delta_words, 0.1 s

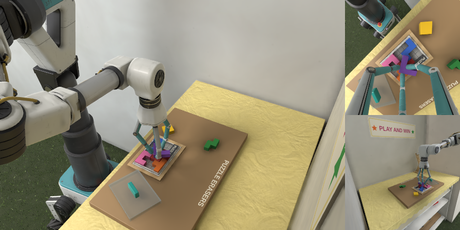R -82 730 654, 0 100 0, 97 0 -24, 19, tips 0 -14 199, 15 9 199, -14 8 199. Camera 800, -3 66 75, 100 4 0

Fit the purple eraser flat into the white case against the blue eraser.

R left 20 down 3 away 27 cw 24 close 15t500504498i493496498m506497498
